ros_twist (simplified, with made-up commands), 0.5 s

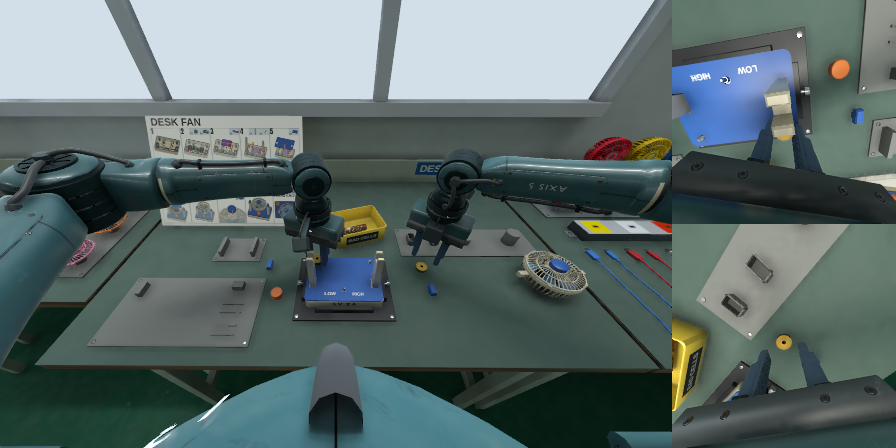R 446 -206 58, -1 0 -100, -58 -81 1, 39. L 439 42 55, 0 0 -100, 38 93 0, 25. Base. Head 0 42. Camera 113 0 449, 74 0 -67, 0 -100 0

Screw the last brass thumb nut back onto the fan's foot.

right_twist: {linear: {x: 0.000, y: 0.000, z: 0.000}, angular: {x: 0.00, y: 0.00, z: 0.00}}
right_gripper: {position: 0.039}
left_twist: {linear: {x: 0.000, y: 0.000, z: -0.001}, angular: {x: 0.00, y: 0.00, z: -1.27}}
left_gripper: {position: 0.015}
cmd_vel: {linear: {x: 0.000, y: 0.000}, angular: {z: 0.000}}
head: {pan: 0.00, tilt: 0.00}
